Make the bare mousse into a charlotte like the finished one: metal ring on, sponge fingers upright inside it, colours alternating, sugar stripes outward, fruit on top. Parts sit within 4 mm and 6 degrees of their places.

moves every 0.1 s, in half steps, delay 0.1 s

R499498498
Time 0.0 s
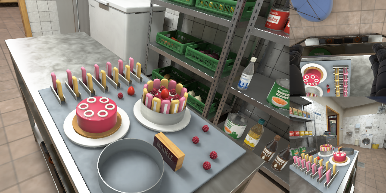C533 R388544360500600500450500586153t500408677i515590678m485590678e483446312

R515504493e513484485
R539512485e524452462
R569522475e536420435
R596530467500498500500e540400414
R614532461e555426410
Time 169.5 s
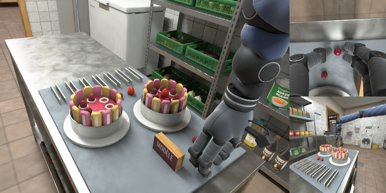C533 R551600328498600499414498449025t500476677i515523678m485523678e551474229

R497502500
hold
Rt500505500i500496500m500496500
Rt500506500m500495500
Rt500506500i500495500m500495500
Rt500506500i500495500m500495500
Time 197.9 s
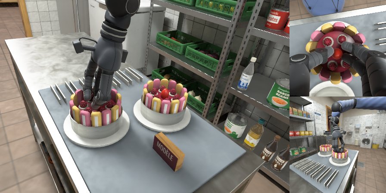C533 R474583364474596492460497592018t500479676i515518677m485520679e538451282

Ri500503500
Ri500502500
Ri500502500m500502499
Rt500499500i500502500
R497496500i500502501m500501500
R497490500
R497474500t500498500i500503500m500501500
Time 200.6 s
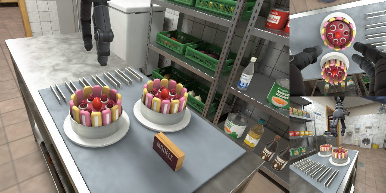C533 R478547365500600500460500592070t500453676i515545678m485545678e525420276

hold
hold
hold
hold
hold
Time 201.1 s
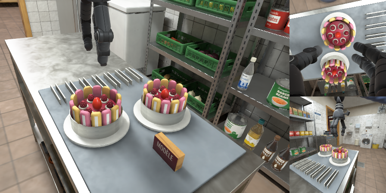C533 R478547365500600500460500592070t500453676i515545678m485545678e525420276

done
